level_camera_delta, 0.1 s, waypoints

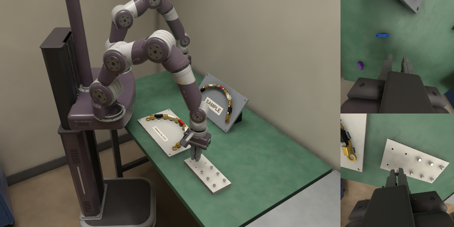R 109 835 859, 0 100 0, 88 0 -47, 10. L 68 798 1457, -1 100 0, -77 0 -64, 26. Base. Camera 1753, 0 59 81, 100 -1 0

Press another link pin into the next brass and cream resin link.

R490480580500500501490 L500500501500500500500
